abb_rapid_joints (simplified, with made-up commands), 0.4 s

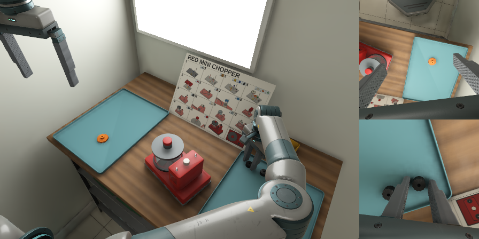R joints 98 62 -107 72 -83 82 -121, 638 -580 24, 0 1 -100, 76 65 0, 36. L joints 135 15 -84 89 -45 105 -97, 435 -1 461, 0 0 -100, 0 100 0, 128. Torso joints 654. Camera 48 -456 803, 68 19 -71, 27 -96 0
T_ROB_R: MoveAbsJ [98.0,61.7,-107.2,72.1,-83.0,81.5,-121.1], v10, fine, tool0;
T_ROB_R: g_MoveTo 35.6;
T_ROB_L: MoveAbsJ [135.1,14.5,-84.4,88.7,-45.3,105.1,-97.3], v10, fine, tool0;
T_ROB_L: g_MoveTo 128.0;
Set_torso [654.1];

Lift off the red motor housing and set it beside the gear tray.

T_ROB_R: MoveAbsJ [104.8,64.0,-105.7,80.9,-83.2,88.5,-104.6], v200, fine, tool0;
T_ROB_R: g_MoveTo 75.6;
